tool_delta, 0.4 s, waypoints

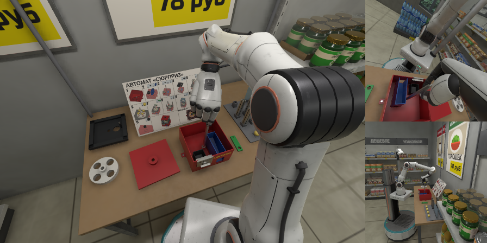R 108 490 419, 0 100 0, -15 0 -99, 0, tips 22 52 177, 22 82 178, 9 63 91, -14 58 81, -31 58 73. Base. Camera 722, 0 77 64, 100 0 0

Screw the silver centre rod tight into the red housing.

R499499501500500504501t500501500i500499500m500501499r500500500l500500500 B500500500
